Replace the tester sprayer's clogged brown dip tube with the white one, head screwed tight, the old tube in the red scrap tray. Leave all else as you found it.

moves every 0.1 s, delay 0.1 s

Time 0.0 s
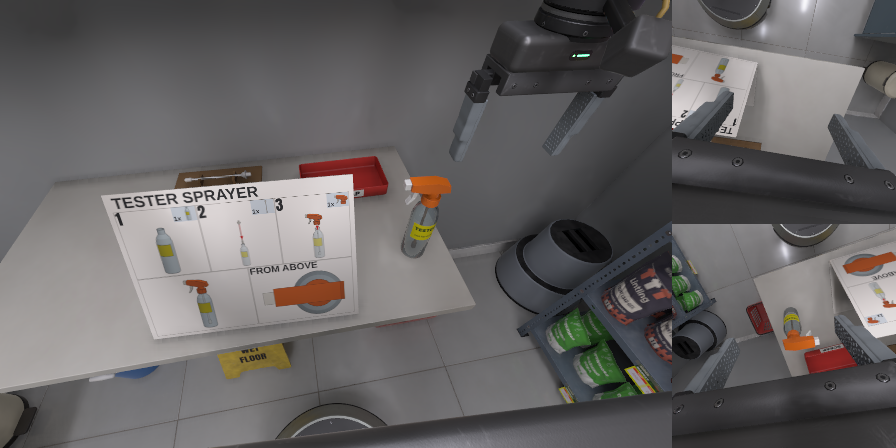C550 R553553320500600500401500490110e610486294 L388545281500600500400500490110e381477217

hold
R498501501500495501500e501498497 L501501501502500498500
R494504503501487504500e502495492 L502504503506501495496
R488507506502476507500e504494488 L503507506511502490500
R482509509503466510496e507500494 L503509508516503486500
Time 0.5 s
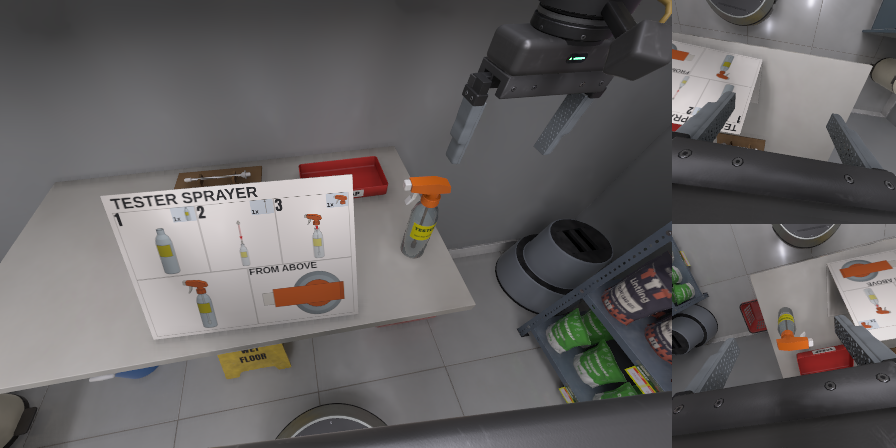C550 R552555321497600500402497478110e610486293 L389546282504600505400504491106e378479215

R478511511505459512500e510510504 L505510511520503483497e456556471
R477513513507455513500e513517511 L507510514522503482494
R478513513509456513500e513519512 L510508516522504482500
R481512512510460512500e511518511 L511505517520504484500
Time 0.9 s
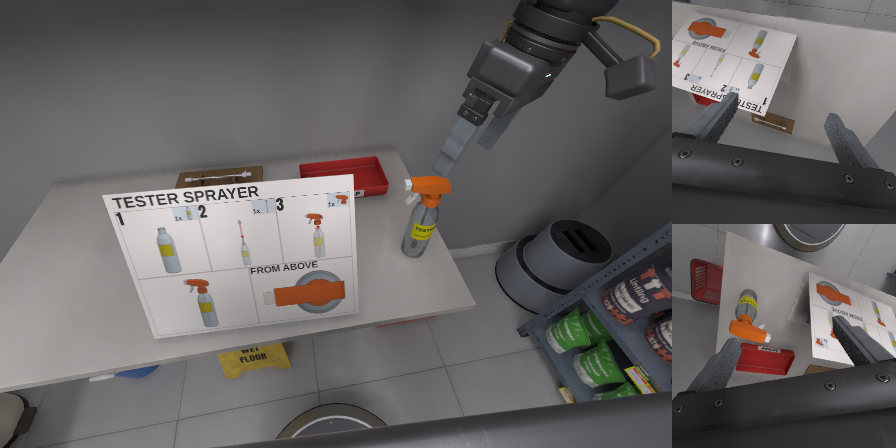C550 R544559326480598501432487428106e614488294 L392550287528591532404529500100e361501205

R481511511511463511500e510518510 L512503517519504486495e471569499
R482510510513464511497e509517509 L514502518519504487500e483557495
R482510510514465511496e509517509 L516500519520504488494e493540486
R482511510516463512500e509518510 L521497523521504489500e498528486
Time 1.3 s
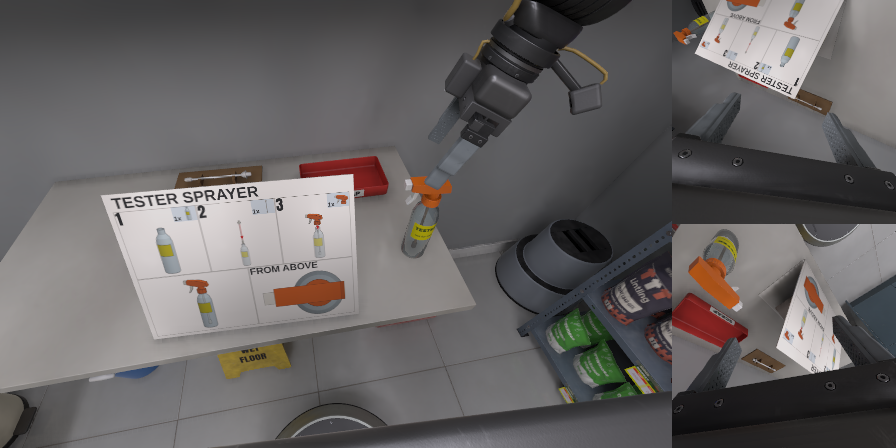C550 R535564330462593501487496401102e618497299 L398551295549568554414547519089e349532202

R480511511520460513500 L529494529523505489492
R479512513522460513500 L539491533522506492500
R479512513523463512500 L546488534519507497493
R483509511520470510500 L549489530513507503500
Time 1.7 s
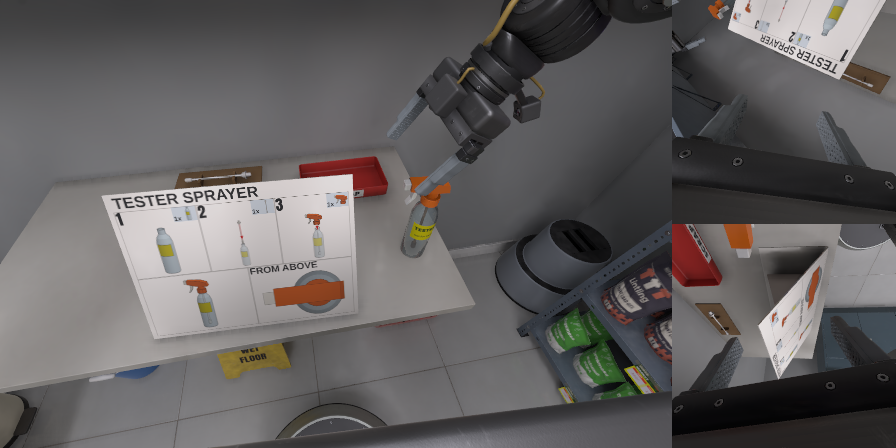C550 R527569335448585501533522408102e620503303 L409549306559547566421548537075e347539203

R488506507514479507497 L547491523507506508500e490530601
R493504505509486505497 L543492516502505511495e503517612
R496502502506492503500 L545492511498505515500e521488619
L547494507493506520500e536457611
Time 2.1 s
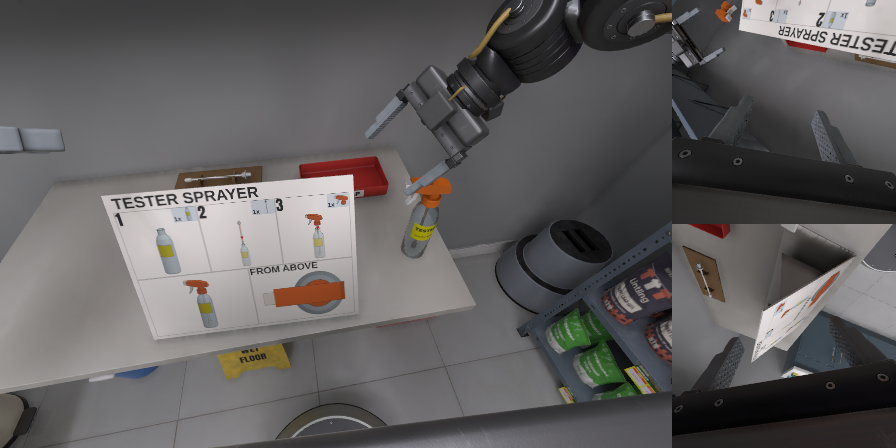C550 R522571337439580501554542428099e622509306 L431545315559550563419534548069e346547251

L549495502490507523495e544432585
R502501499 L546497497488507523500e546420552
L541499492487506523496e549419532
L538500487485507523500e555423525
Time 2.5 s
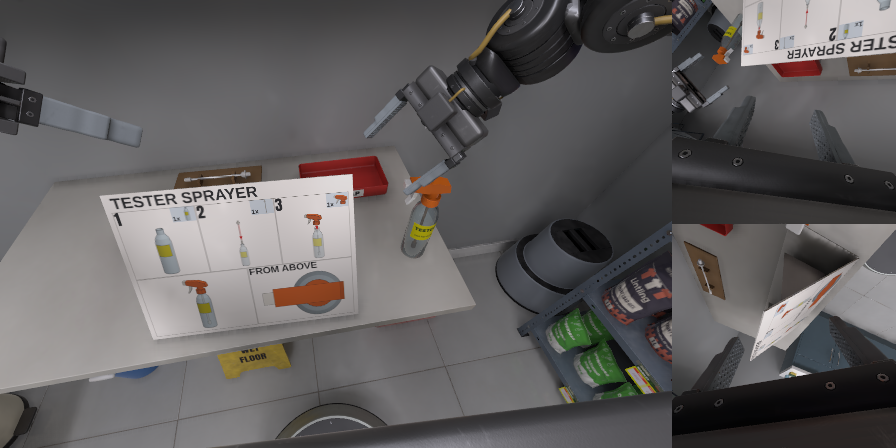C550 R522571337439579501554543428099e621510306 L447544315547573550417518552060e359526274

L537503484483508523500e562429518
L537504482481509523500e566434511
L536504481481509522495e567442504
L533503480482508520500e568450500
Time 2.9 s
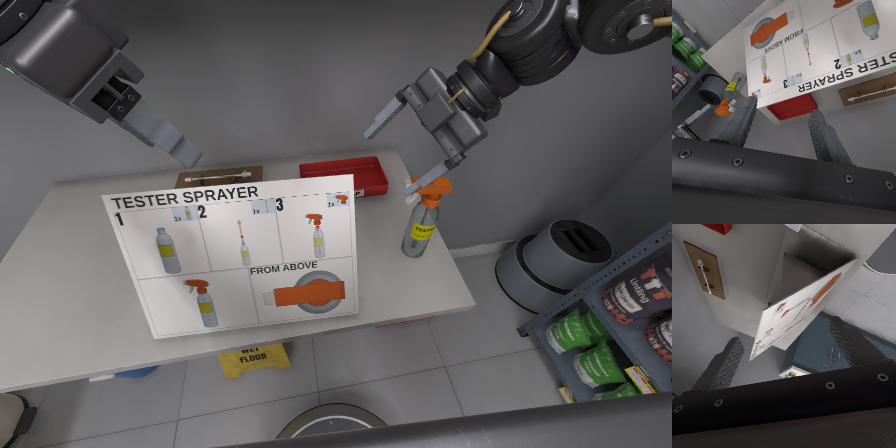C550 R522571337439579501554543428099e621510306 L464545308521595522420504560055e390491282

L528504480483507518500e564459497
L521503483486506514500e552470495
L513502489490504509500e536481495
L506501495495502504500e518491496
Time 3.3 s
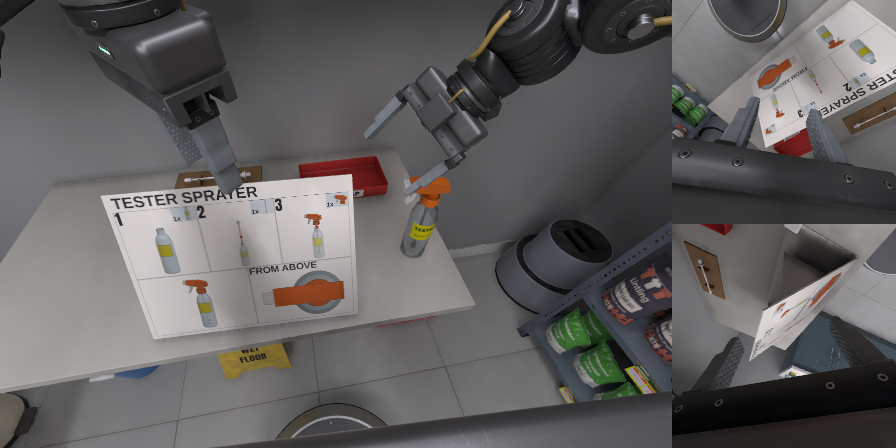C550 R522571337439579501554543428099e621510306 L473546302501600501425500566055e411478281

hold
hold
hold
hold
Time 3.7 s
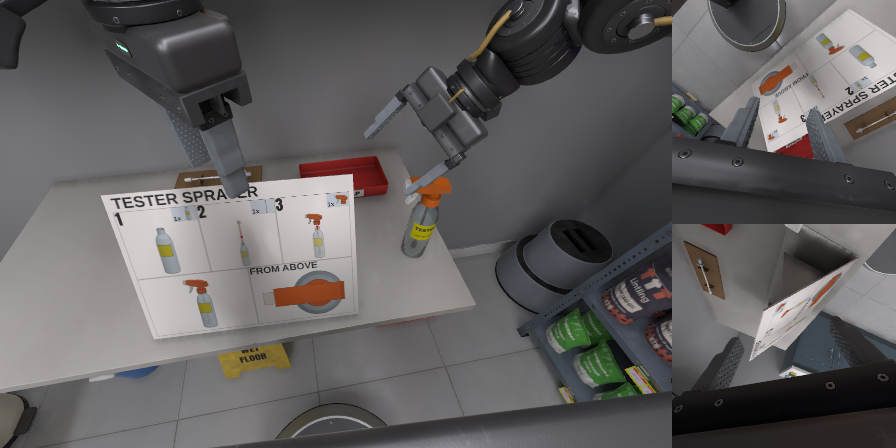C550 R522571337439579501554543428099e622510306 L474546302500600500425500567055e413477280

B499500495
B497500485
L500500499 B495500471
R502499499 B493500457
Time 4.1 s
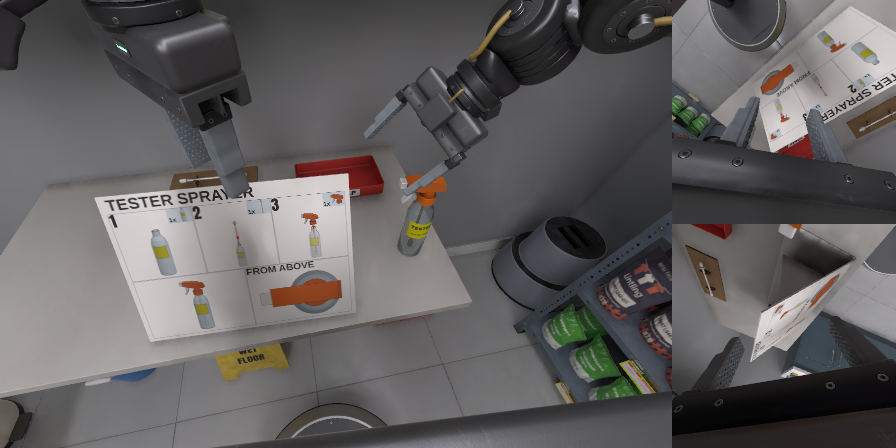C550 R522571337439579501554543428099e622510306 L474546301500600500425500567055e413477280

B490501445
L503499499 B488501436
B487501429
L501500499500501500500 B486501423
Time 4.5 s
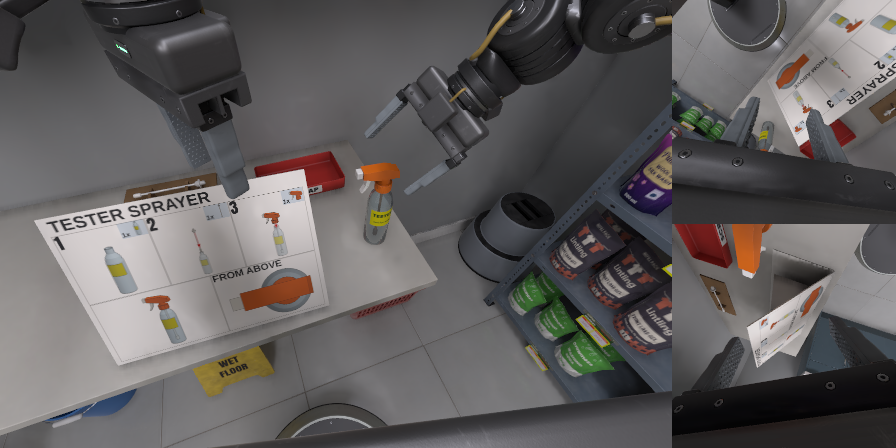C550 R522571337439579501554543428099e621510306 L474546301500600500425500567055e413477280

R500500499 B486501421
B486501422
L500499500 B487501427
B488501433
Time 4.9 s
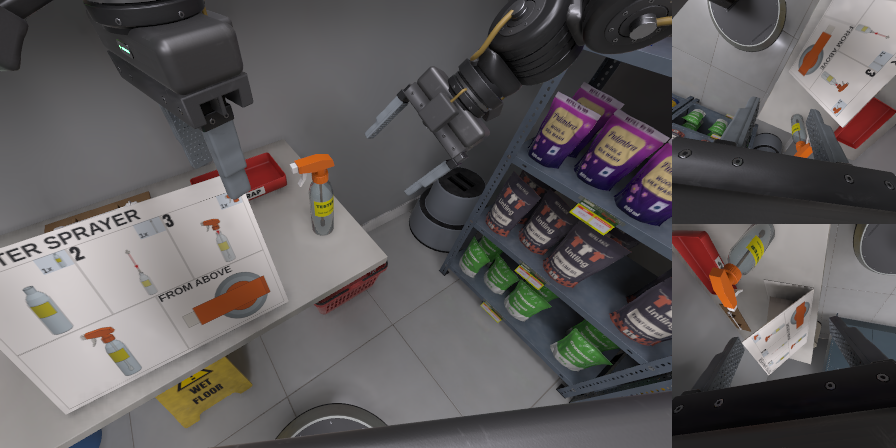C550 R523571337439579501554543428099e621510306 L474546302500600500426500567055e413477281

L498500500 B489501441
B491501453
R498500500 B494500466
L498500500 B497500479
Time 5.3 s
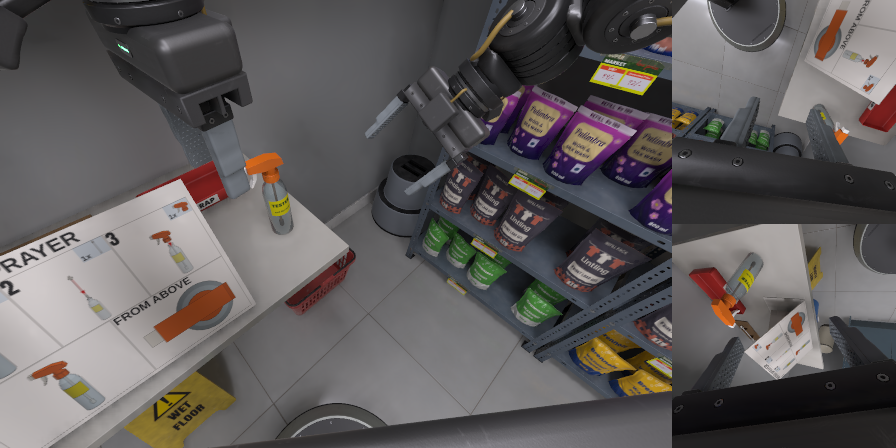C550 R523571337439579501554543428099e620510308 L474546302500600500426500567055e412477280

R497500501
L497500501500499500500
R498500501
hold
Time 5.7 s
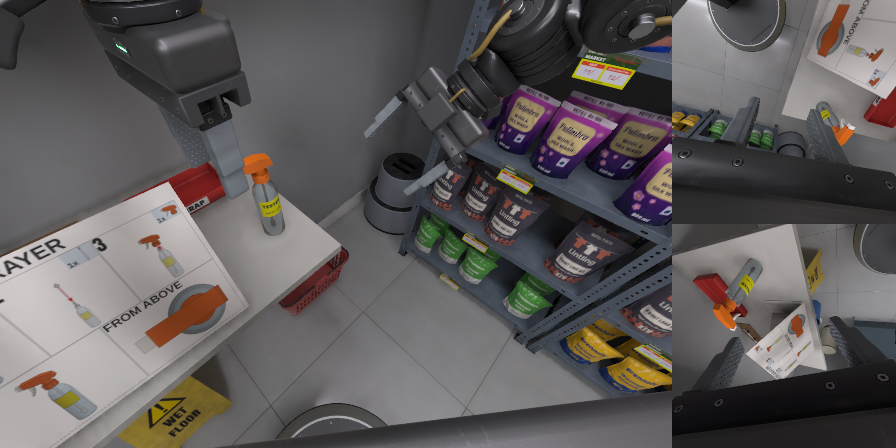C550 R522571337439579501554543428099e622510306 L473546301500600500425500567055e413477280

L501500499
hold
hold
hold
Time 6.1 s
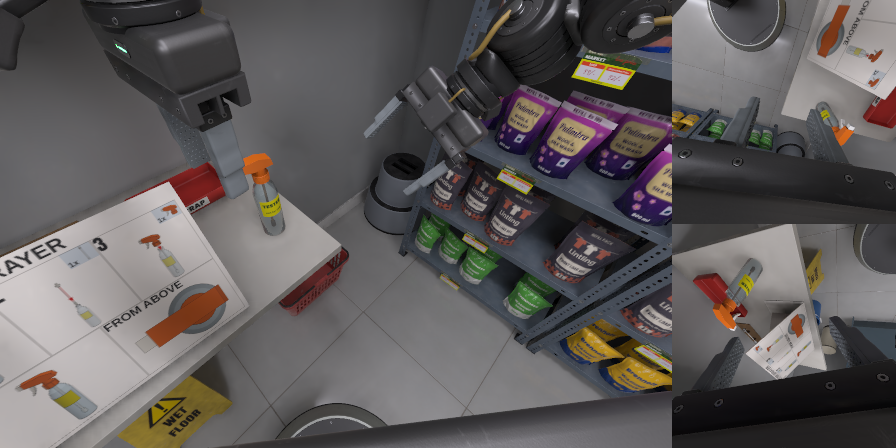C550 R522571337439579501554543428099e621510306 L473546301500600500425500567055e413477281

hold
hold
R494505502506495502500 L498504509500501500500e501499499
R488512506514490504500 L497510520e504498499
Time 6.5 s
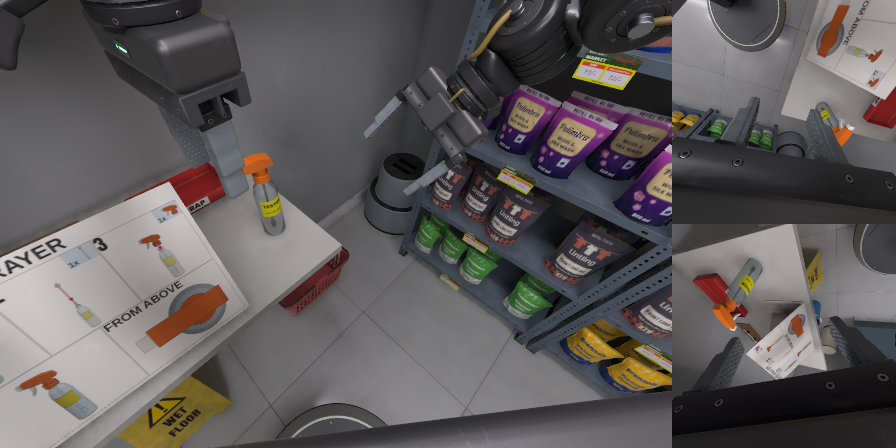C550 R522571337439579501554543428099e622510306 L473546302500600500426500567055e413477281

R479522510523484506500 L494517535500502500500e508498501
R473527514531479508500 L492522547500503500500e510504509
R469531516536477508500 L490525554500504500500e511511519
R467532517540477507500 L490527556501504500500e512517526
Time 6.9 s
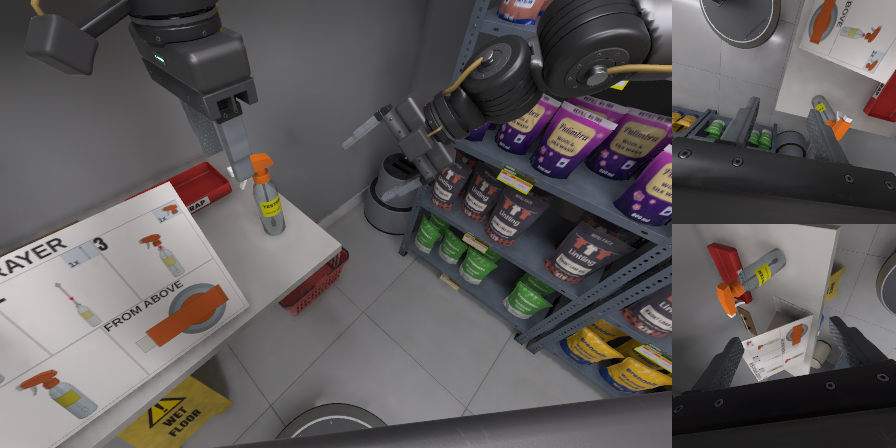C550 R511582342429569513564571470099e619519314 L470555319500600499428501570055e417478284

R466533517542478506500 L490528557501504500500e514519527
R466533516544480505500 L489528557501503500500e517521527
R467532516545482503500 L490527558501503500500e519522527
R468532516546485501500 L490527557501504500500e520527529
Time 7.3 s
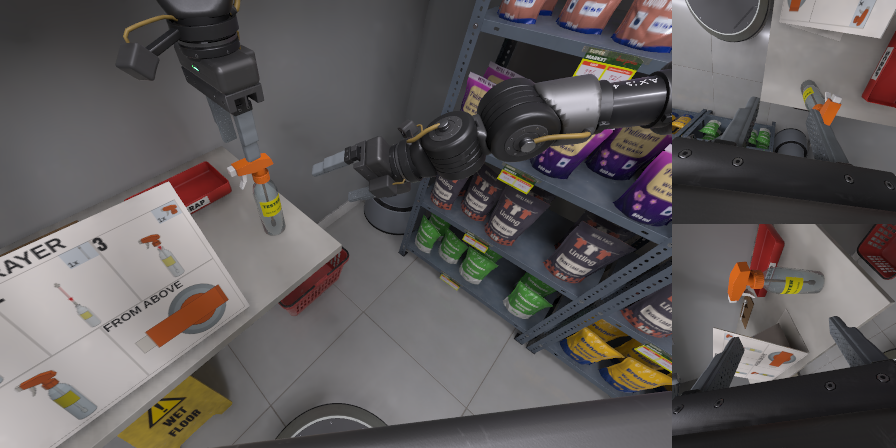C550 R498595349419551527558574534099e613537323 L466566342500600499432501573055e424487295

R467533516547487500500 L491527555501504500500e523528529
R467533516547489499500 L491526551501503500500e524527525
R469531515546491497500 L493520541501503500500
R472528513543494497500 L495514529
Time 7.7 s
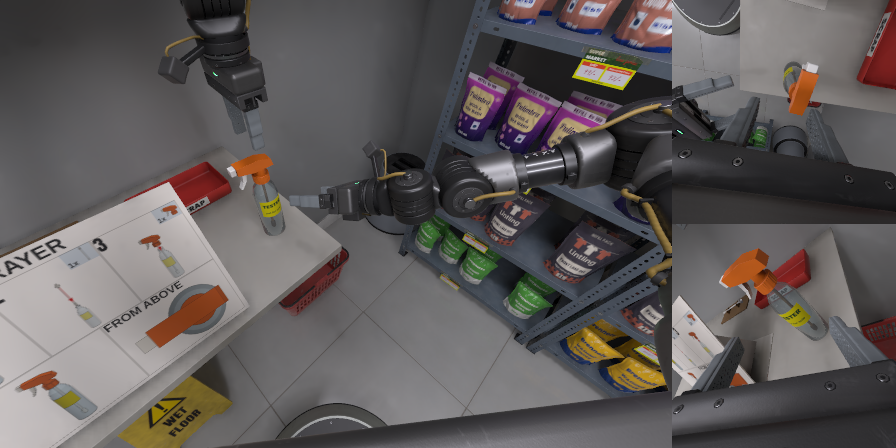C550 R484608355414531540549535580099e603561328 L462576362500600499436501576055e433497305

R477522509535496497500 L498507515
R484515506525498498500e479530501
R491508504515499499500e486516501 L500500500501500500500
R496503501506500500500
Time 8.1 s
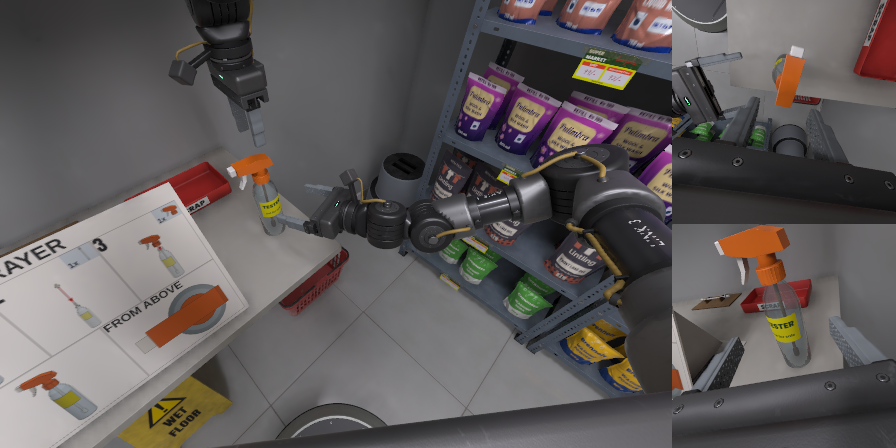C550 R477615358413518545546500589099e595575329 L462578367500600500436500577055e436500307

hold
hold
hold
R494505503 L499506500
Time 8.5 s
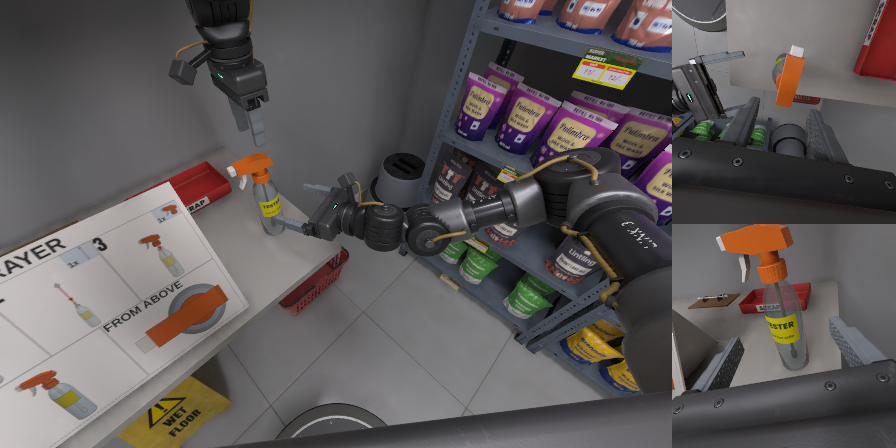C550 R477615358413517546546500589099e595576329 L462578367500600500436500577055e436500307

R488512506500500500494 L498513500
R479520511 L497521501
R474525515500501500488 L497524502500500500496
R471524515 L499525501
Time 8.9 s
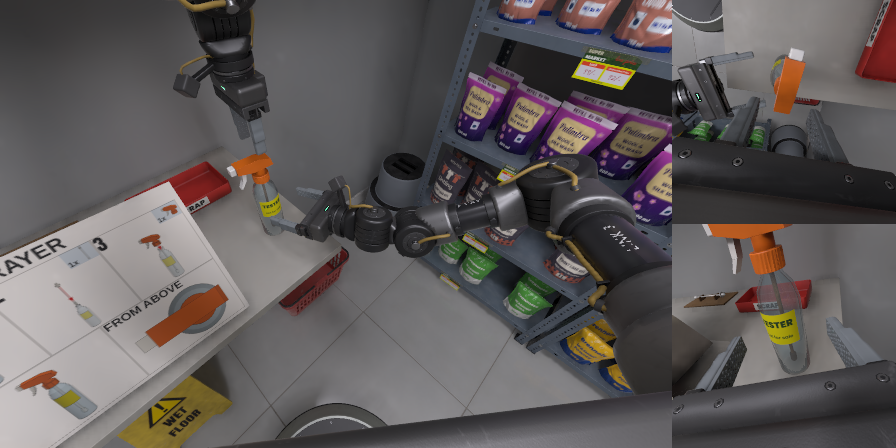C550 R470622363413517546546500589087e586581329 L461585367500600500436500577054e433504310

R472521515500501500495 L499523500500500500495
R473515514 L500520499
R475510513 L500517499
R480507510 L500514500
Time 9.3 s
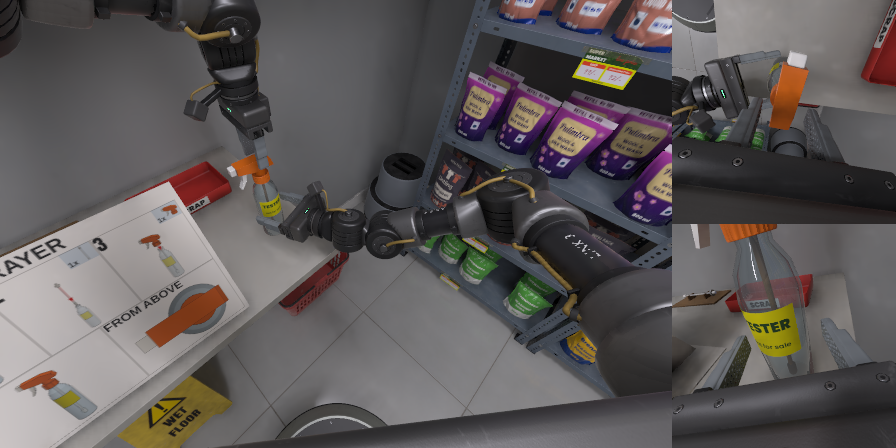C550 R458629368413517546547500588082e574587329 L461594367500600500436500577049e431509312

R486505507 L500510500
R494502504 L500505500
R498500501500500500497
R501499500500500500497
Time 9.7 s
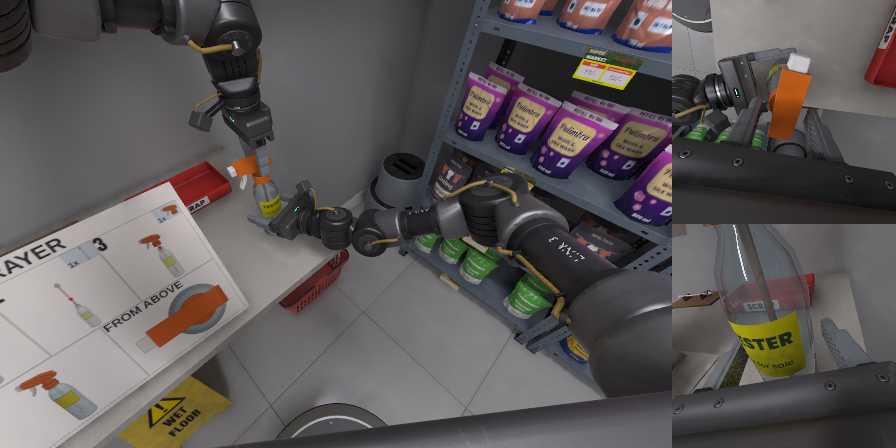C550 R455630370413517546547500588082e570588329 L461597367500600500436500577049e431510313

R500499500500500500464 L501500500500500500464
R500500500 L500500500
hold
hold
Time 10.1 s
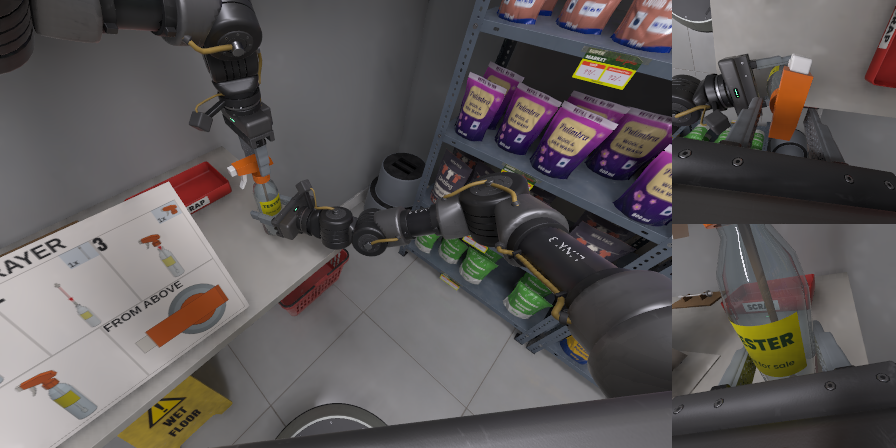C550 R455630370413517546547500588057e570588329 L461597367500600500436500577049e431510313

hold
hold
hold
hold
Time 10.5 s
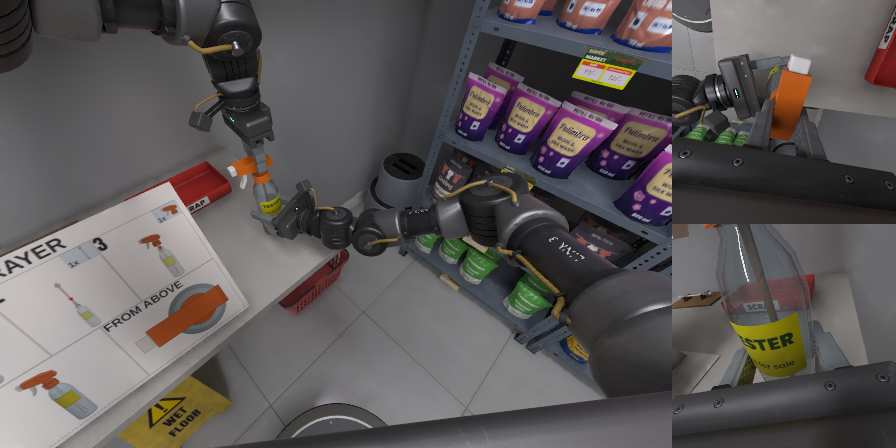C550 R455630370413517546547500588057e570588329 L461597367500600500436500577024e431510313

hold
hold
L500500500500477500500
L500500500500454500500e496507503
L500500500500440500500
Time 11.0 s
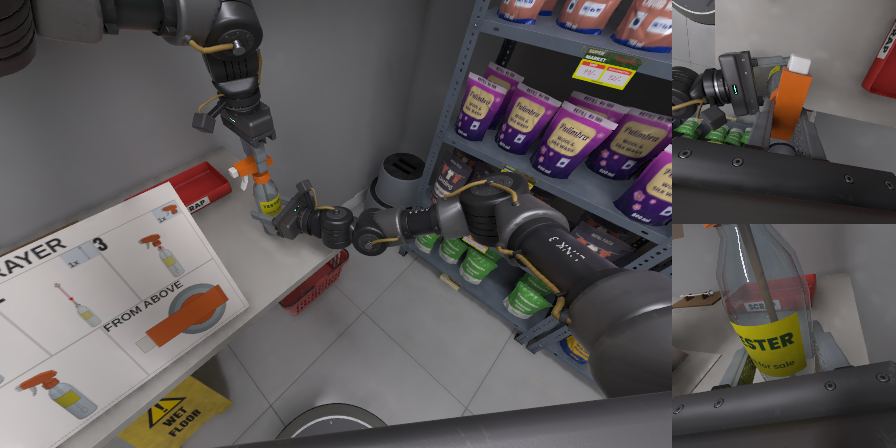C550 R455630370413517545546500589057e570588329 L461597367500600500417500556023e430512314

L500500500500443500513
L500500500500462500500
hold
L500500500500497500500
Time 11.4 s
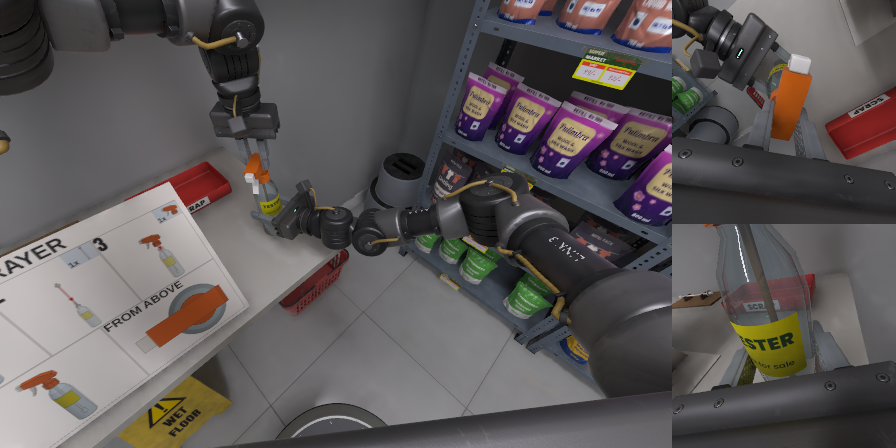C550 R455630370413517546547500588057e570588329 L461597367500600500400500504023e429515315

hold
hold
hold
L500500500
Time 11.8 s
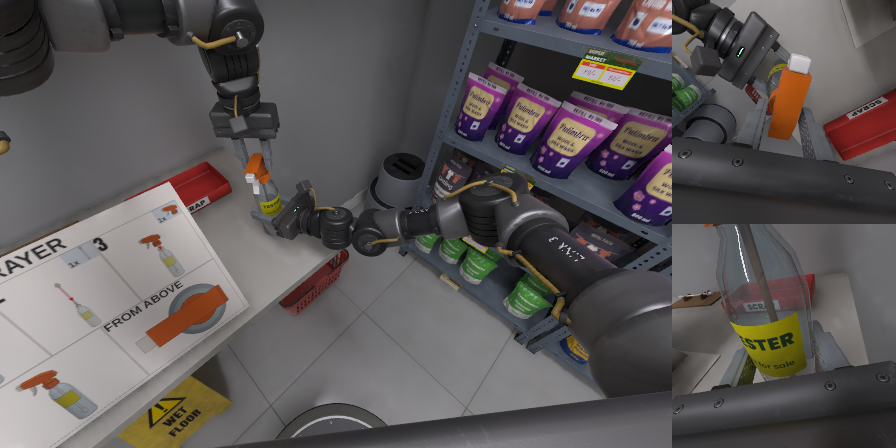C550 R455630370413517546547500588057e570588329 L461597367500600500400500504036e429515315

L500498500
L500490500
L499481500
L492478502
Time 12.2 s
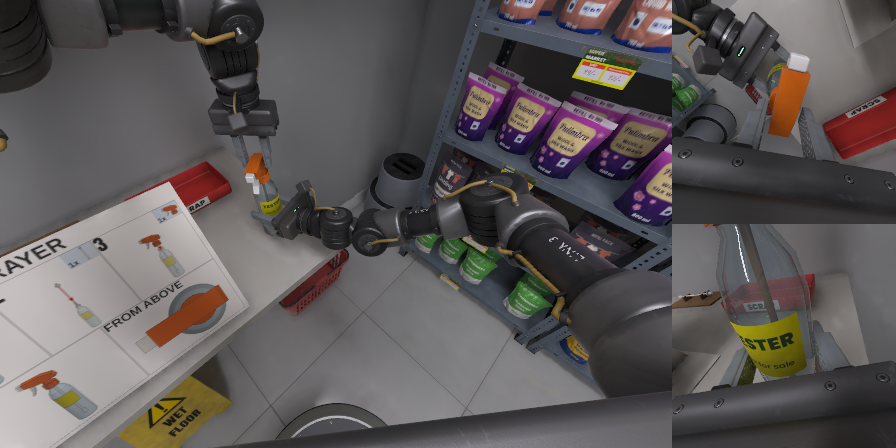C550 R455630370413517546547500588057e570588329 L461593367500600500400500504036e429513314

L483481503500500500491
L475492503
L474503501500500500472
L482512492500502500500e478500497
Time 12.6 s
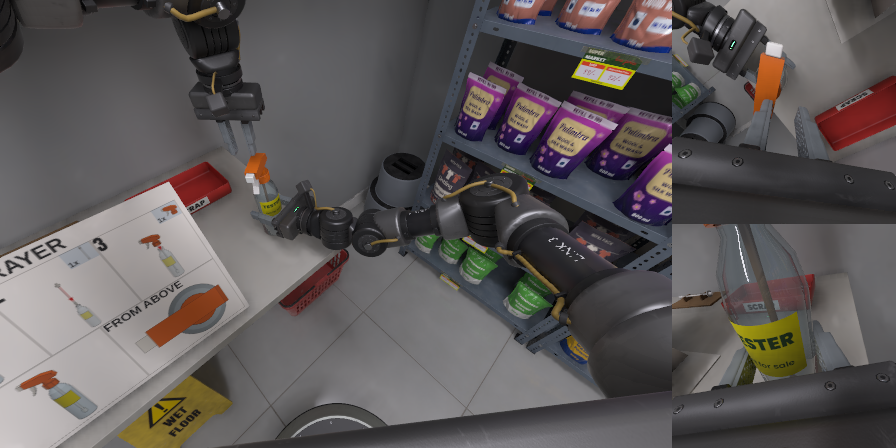C550 R455630370413517546547500588057e570588329 L453588368500600500400500504020e427511313

L496516482500505500487
L511513475500510500500
L522506475500515500500
L530501483500519500500
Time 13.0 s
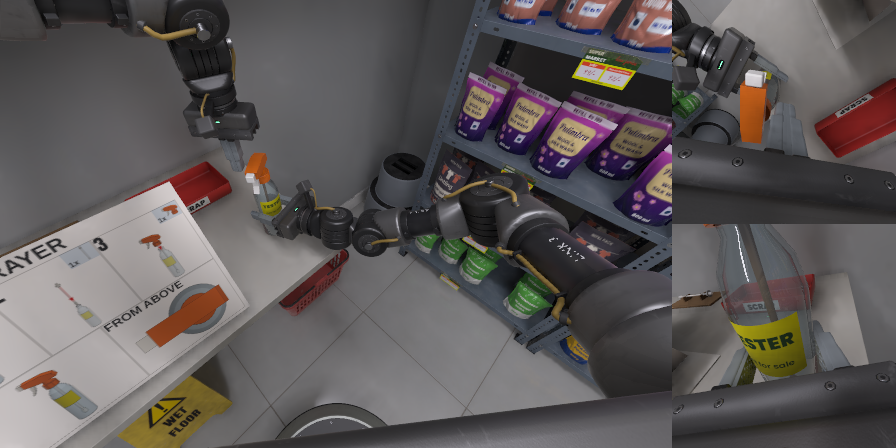C550 R455630370413517546547500588057e570588329 L455594360500600500401500517000e418511311

L535499493500520500500
L535499507499520500500
L531500519499520500500
L521501529500520499500
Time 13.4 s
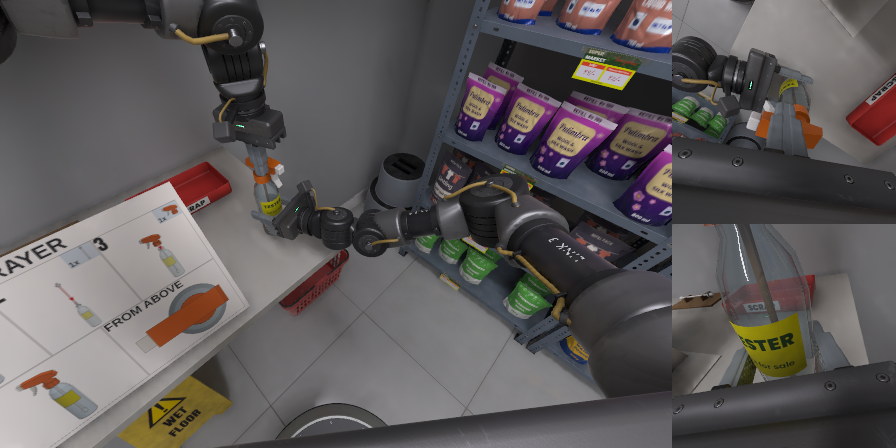C550 R455630371413517546547501588057e570588329 L468593361499600500410500544000e430510313

L509501534500521499500
L494500535500520500500
L482499531501520500500
L472499521501520500500
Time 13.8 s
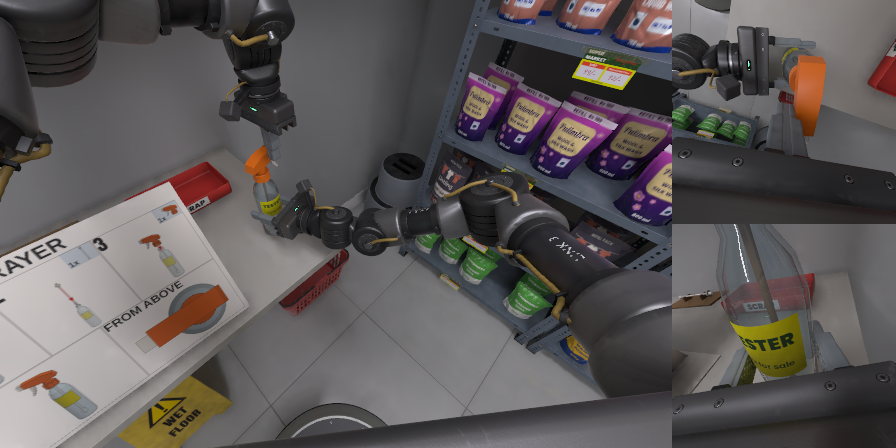C550 R455630370413518546547501588057e570588329 L467593374500600499426500568000e443514315

L465500510501520500500
L463500497501520500500e466494498
L467499484501520500500e456489494
L477499473500520500500e456483489
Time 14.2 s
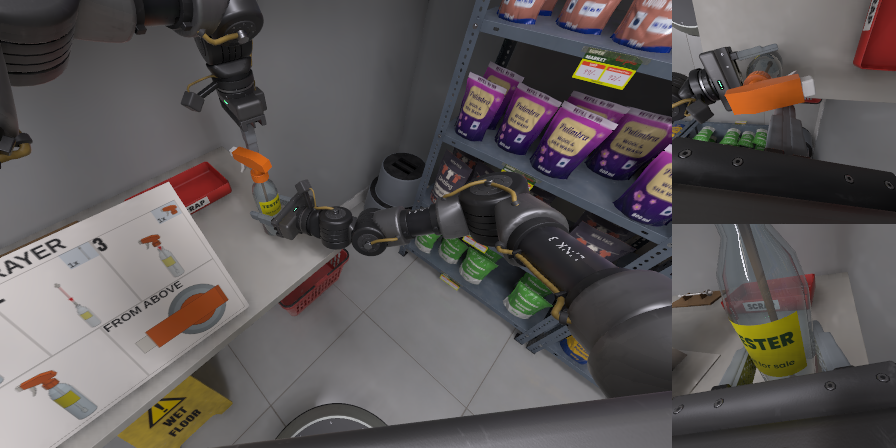C550 R455630370413517546547499588057e570588329 L454593374500600500448500586000e432512314

L489499466500521500500
L504498464500520500500
L516499468499520500500
L527499477499520501500
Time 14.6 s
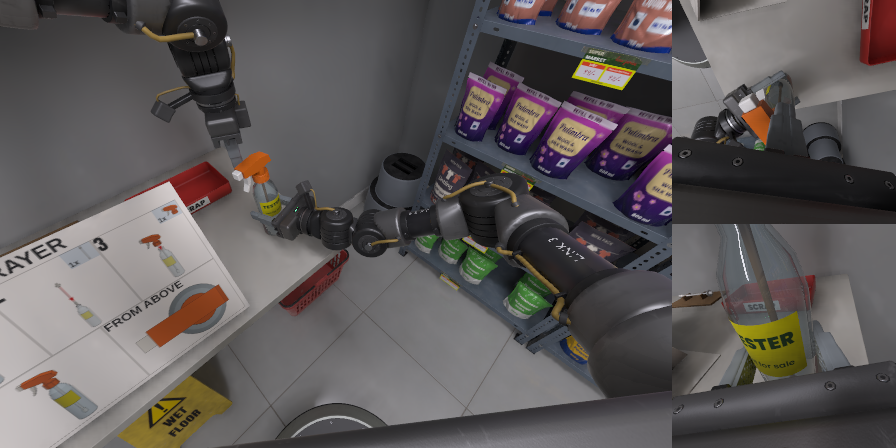C550 R455630370413517546547499588057e570588329 L454593361500600501475499597000e421506309

L534500488499520500500
L536500502499520500500
L533500515500521500500
L524500527500521500500
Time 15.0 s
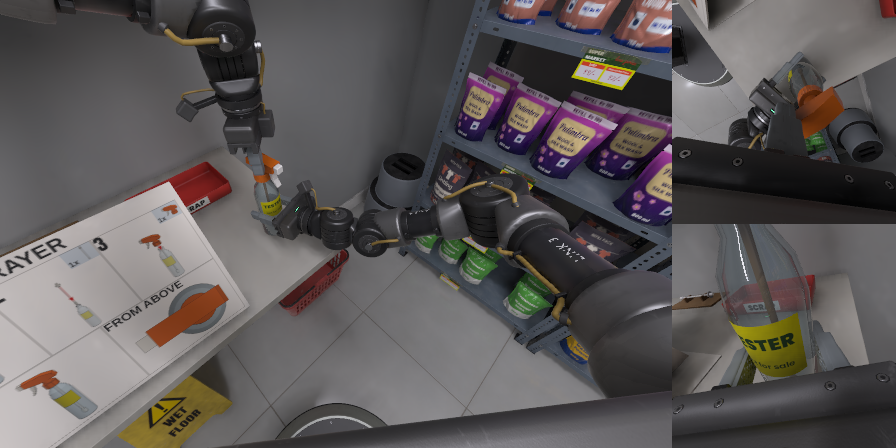C550 R455630370413516546547501588057e570588329 L467593360499600500503500600000e431505310

L513500533500520499500
L499500536500520499500e528521510
L486500533500520499500e518523511
L474500524500520500500e503518508
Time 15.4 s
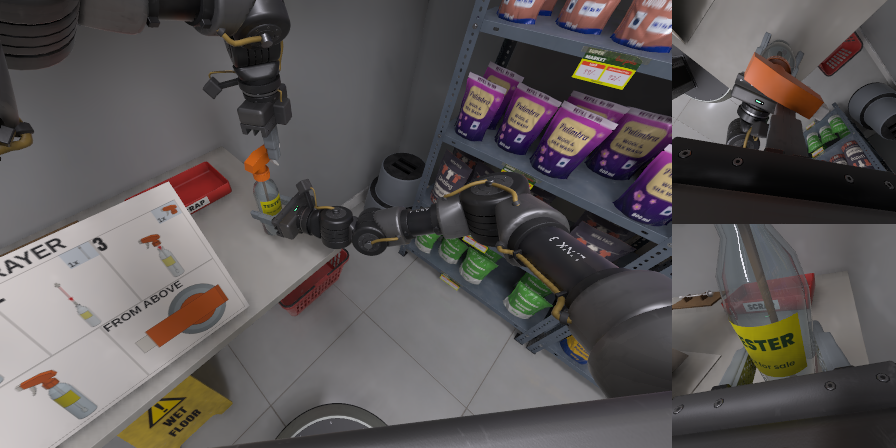C550 R455630370413518546547500588057e570588329 L468592373500600499531501595000e443512314

L468498515501519500500e491509505
L470492505501516500500
L478485498501512500528
L492481489
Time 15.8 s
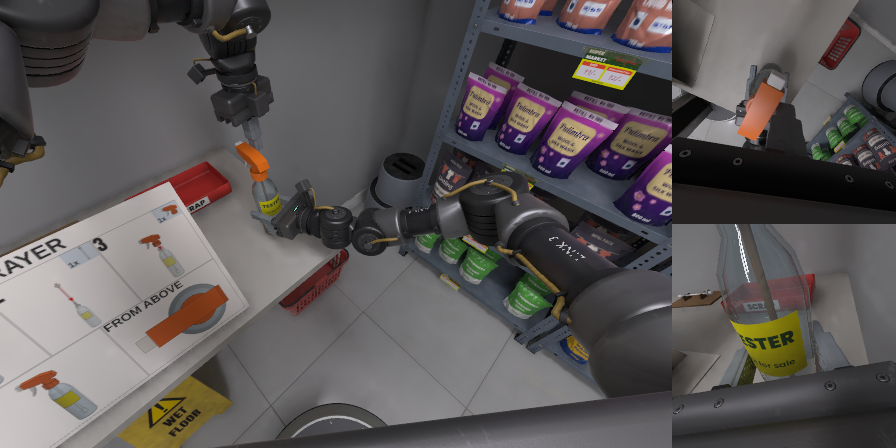C550 R455630370413517546547500588057e570588329 L457589376500600500552500585000e439512314

L505483481500502501540
L512489477500500501540
L512496479500500500526
L507500487
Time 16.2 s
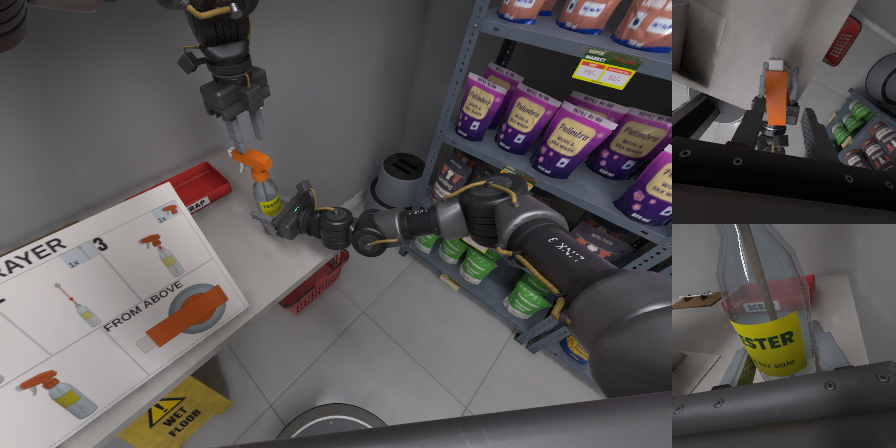C550 R455630370413517546547500588057e570588329 L459585370500600501554500584049e435506311

L502500495
hold
hold
hold
